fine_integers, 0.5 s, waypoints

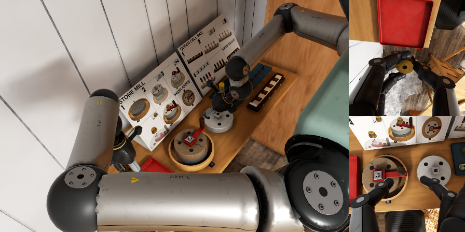R 522 -114 221, 57 -1 -82, -2 -100 0, 49, tips 0 -34 145, 23 103 129, 0 32 147, -23 103 129. L 540 305 303, 0 -1 -100, -100 -2 0, 27, tips 0 19 144, 23 -1 144, 0 -25 147, -23 -7 145. Base. Camera 72 479 1038, 50 -44 -74, -75 -65 -13
52232,-11372,22081,29913,-344,9458,4896,0,-3429,14477,2303,10278,12884,0,3237,14656,-2303,10278,12884,53965,30463,30322,22371,-21954,63,2658,0,1939,14414,2303,-63,14373,0,-2489,14718,-2303,-701,14532,0,0,0

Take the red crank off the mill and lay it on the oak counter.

53096,-10488,19297,29919,-366,9376,4915,0,-3423,14485,2303,10253,12865,0,3213,14616,-2303,10253,12865,54029,30327,30409,22405,-21970,2,1178,0,920,14031,2303,-57,14365,0,-1164,14303,-2303,-458,14447,-2,-7,0
